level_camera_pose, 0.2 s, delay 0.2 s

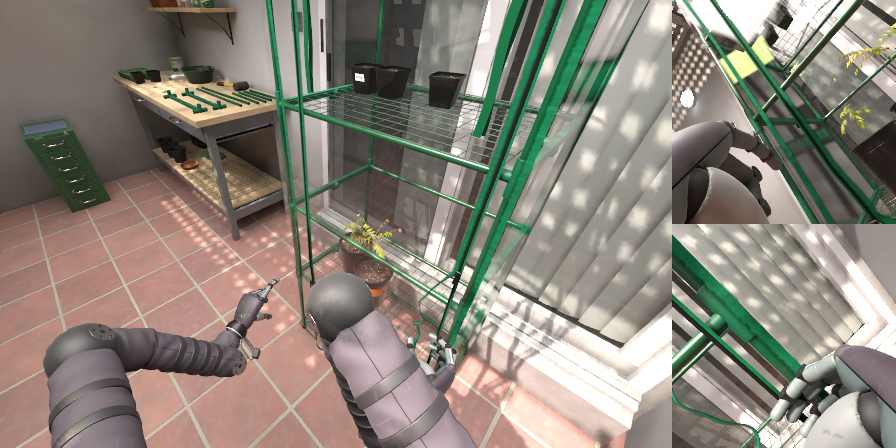R 224 693 420, -12 17 98, 99 0 12, 45, tips 15 15 139, 21 69 141, 4 79 141, -13 70 136, -28 73 121. L -217 809 646, 37 50 78, -22 87 -45, 82, tips 15 25 137, 15 -109 140, 7 -35 79, -9 -33 70, -22 -32 63. Camera 1356, 0 60 80, 100 0 0
R556673355488517598599500512045t500500500i500500500m500500500r500500500l500500500 L446702411537550578478587455082t500500500i500500500m500500500r500500500l500500500

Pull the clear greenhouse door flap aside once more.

R547670348509523597600501490108t501465499i500537499m500531499r500539500l500537498
